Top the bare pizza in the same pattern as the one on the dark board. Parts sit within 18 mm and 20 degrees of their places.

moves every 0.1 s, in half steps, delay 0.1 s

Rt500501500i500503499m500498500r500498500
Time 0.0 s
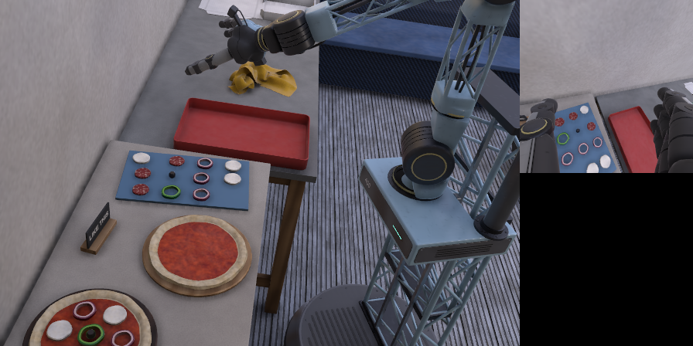C539 R490674596432550553549478584152t500408676i530590678m500590678r470590678e642590556

Rt500492495i500512494m500500499r500500499
Rt500506502i500512494m500487504r500487504
Rt500519507i500512494m500487504r500487504
Rt500519508i500512493m500487504r500487504
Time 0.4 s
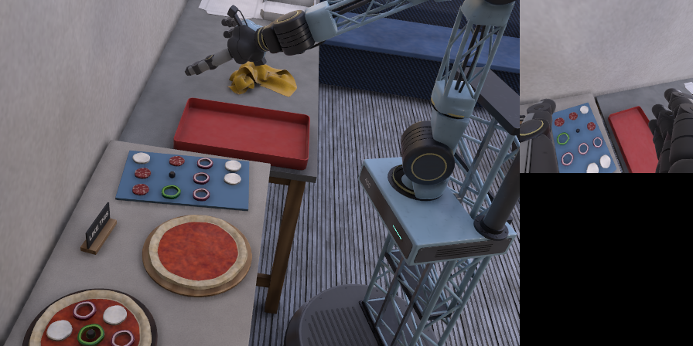C539 R490674596432550553549478584152t500407675i530600673m500584680r470584680e642590556

Rt500519507i500512493m500487503r500487503
Rt500515504i500511492m500487502r500487502
Ri500511492m500487502r500487502
Ri500511492m500487502r500487502
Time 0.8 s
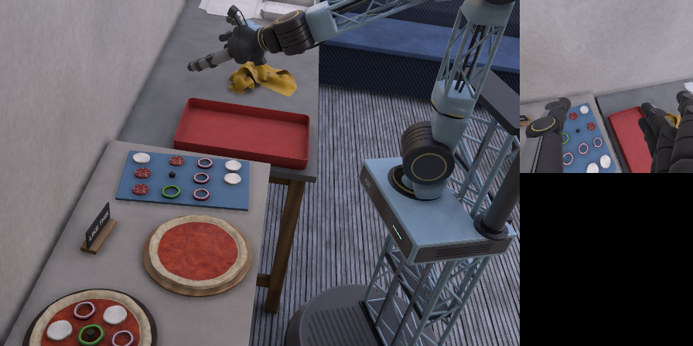C539 R490674596432550553549478584115t500429683i530614665m500568684r470568684e642590556

Rt500506501m500487501r500487501
Rt500506501i500507494m500487501r500487501
Rt500506500m500487500r500487500
Rt500505500i500503497m500487500r500487500
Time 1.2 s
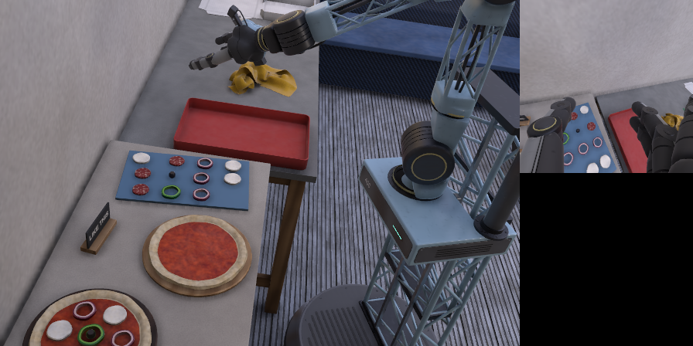C539 R490674596432550553549478584093t500436685i530624657m500552685r470552685e642590556

Rt500505500i500504496m500487499r500487499
Rt500506500m500487499r500487499
Rm500487498r500487498
R500502500t500505500m500487498r500487498e495490502
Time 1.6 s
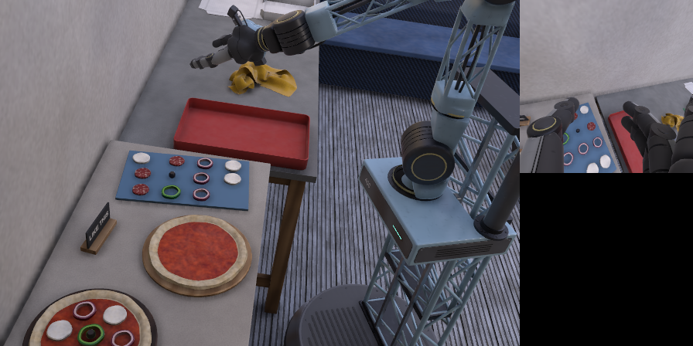C539 R490674596432550553549478584072t500442685i530626656m500537684r470537684e642590556

Rt500505499m500490498r500487498e490482502
Rt500505499m500492498r500488497e487476501
Rt500506499m500494498r500488497e487474501
Rt500507499m500496498r500488496e484470502
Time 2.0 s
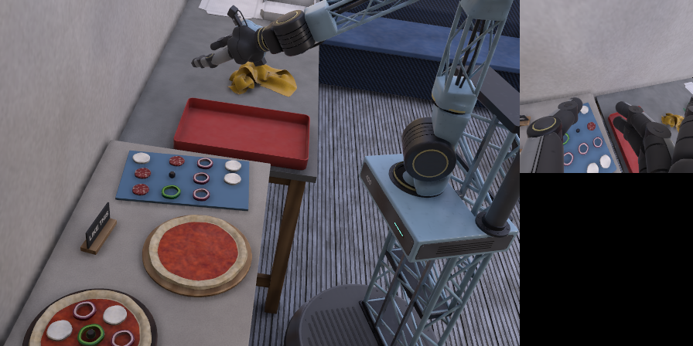C539 R490675596432550553549478584054t500448684i530626656m500525682r470522681e640587556

Rt500508498m500496498r500488496e481468503
Rt500508498m500497498r500488496e479464504
Rt500508498m500497498r500489495e476462505
Rt500508498r500489495e474460504
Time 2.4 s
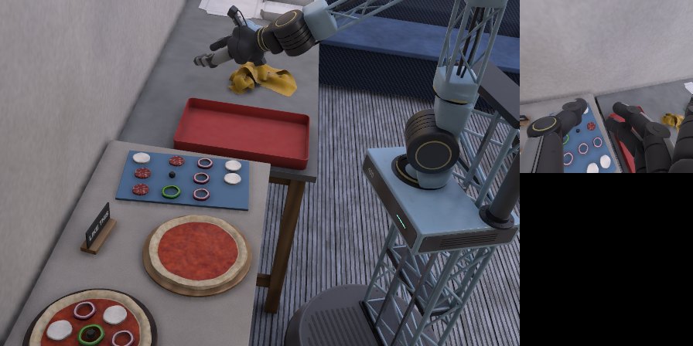C539 R490674596431550553549478584040t500456682i530626656m500520679r470508677e637580557

Rt500508497r500489494e472460504
R502502501t500507497r500489494e472460506
Rt500507497r500489494e470460505
Rt500507496r500490493e470460505
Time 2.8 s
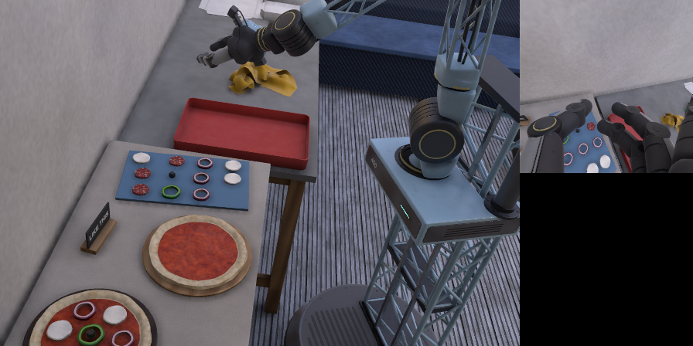C539 R490675596431550553549478584029t500466679i530626656m500519678r470493669e629570558

Rt500505497r500490493e469462507
Rr500491493e467462506
Rr500493494e467462506
Rr500495495e465462505
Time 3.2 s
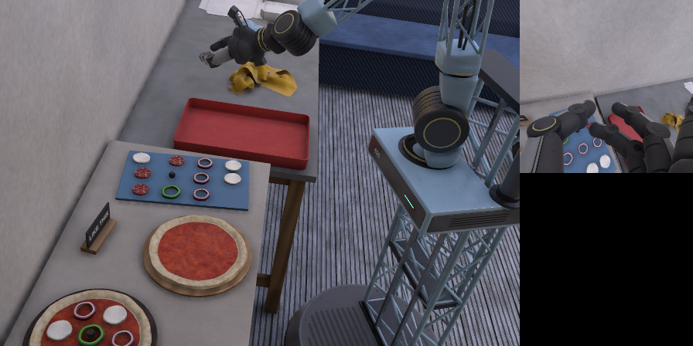C539 R490675596431550553549478584024t500471676i530626656m500519678r470483662e624564559

Rr500497496e465464507
Rr500498496e465464507
Rr500498496e470470505
R500498500r500498496e477476503
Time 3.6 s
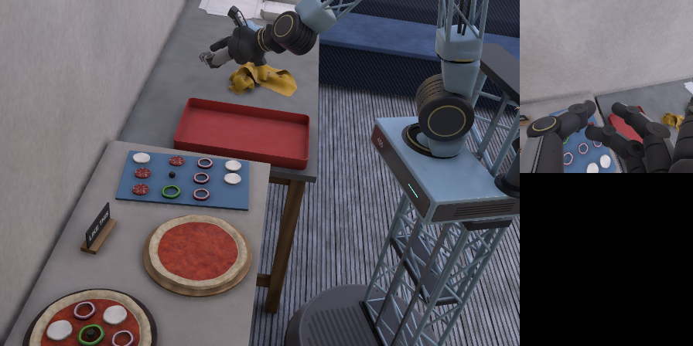C539 R490675596431550553549478585024t500471676i530626656m500519678r470479656e617556560

Rr500499496e483482504
Rr500499496e488486504
Rr500499496
Rr500499496e496494500
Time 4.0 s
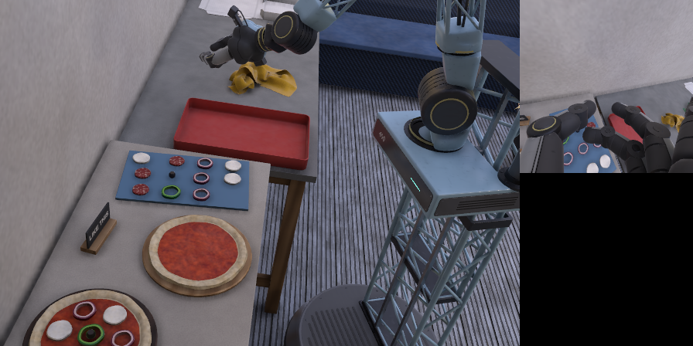C539 R490675596431550553549478585024t500471676i530626656m500519678r470477651e613552561

Rr500499496
Rr500499496
Rr500499496
Rr500499496
Rr500499496
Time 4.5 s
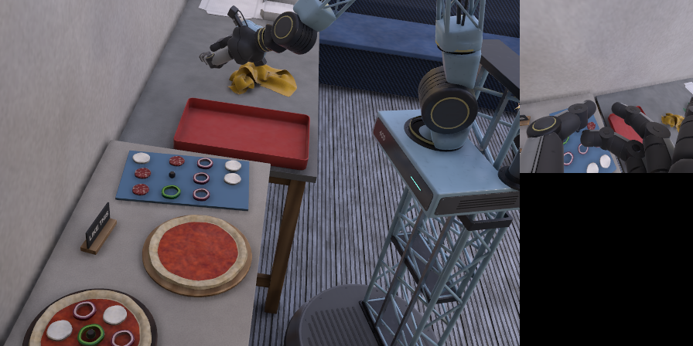C539 R490675596431550553549478585024t500471676i530626656m500519678r470475645e612551561

R497502501r500499496
R492512503501498498500r500499496
R484526506501496498500r500499496
R475542509499494497500r500499496
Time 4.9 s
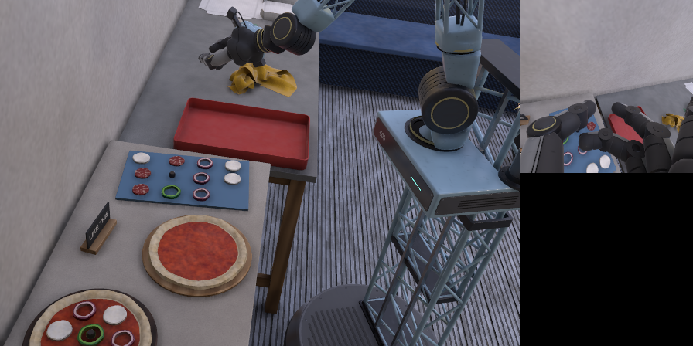C539 R489676596431550552548477585024t500471676i530626656m500519678r470474640e610552561

R468560508499490497500r500499496
R464580509498488495500r500500496
R466596509496486494500r500500496
R468604508493486495500r500500496
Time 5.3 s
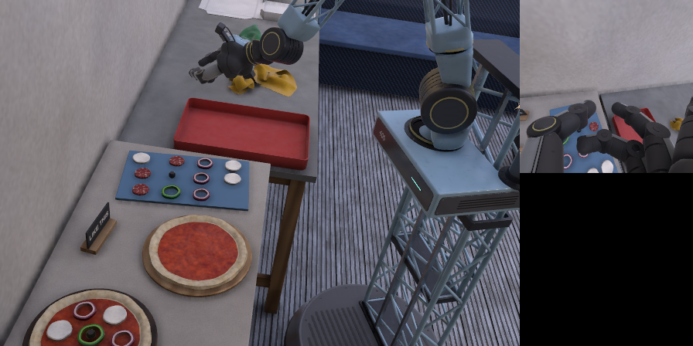C539 R482690598429553547541477588024t500471676i530626656m500519678r470473635e597556565

R472608504493484495500r500500496
R476610501491486496500r500500496
R479612498489486495500r500500496
R483612499487486495500r500500496e423566574
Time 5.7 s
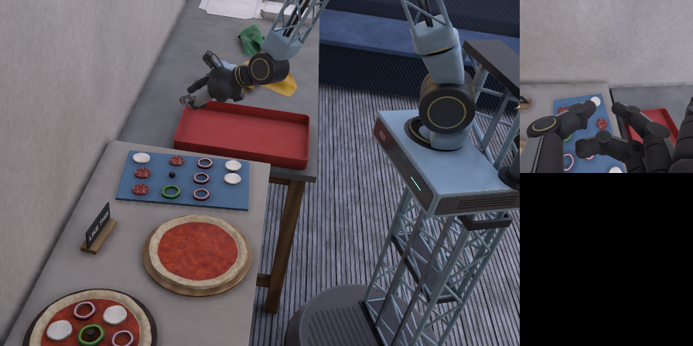C539 R476714599427558537531480593024t500471676i530626656m500519678r470473630e577567575

R486610498487486495500r500500496e430570579
R487610499485488494500r500500496
R486612496485488494500r500500496
R488612497484488496500r500501496
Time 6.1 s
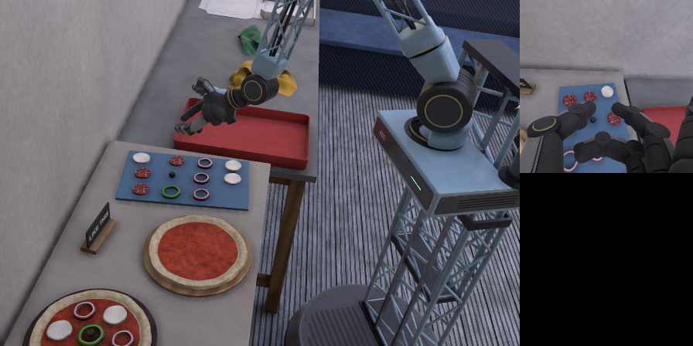C539 R473737598427564525522488597024t500471676i530626656m500519678r470474625e561582589

R490610498486490496500r500501497
R492604499486492496500r500501497
R492594499488494497500r500501497
R496578498493494497500
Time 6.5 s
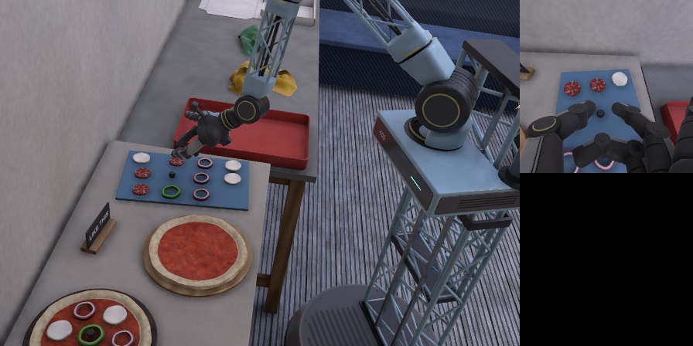C539 R470763597428569513515497599024t500471676i530626656m500519678r470475620e548605607

R500560500494496498500r500500499
R500540500
R500526500
hold
